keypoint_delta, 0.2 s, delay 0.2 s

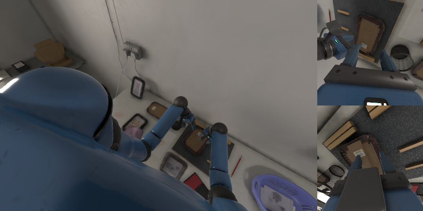R 330 836 314, -1 99 15, 54 13 -83, 55. L 200 730 351, 36 91 -19, -75 41 52, 62. Base. Camera 1746, 0 81 58, 100 0 0

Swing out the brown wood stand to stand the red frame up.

R436507475548489529570479545 L462452534554483457562453562 B500500500
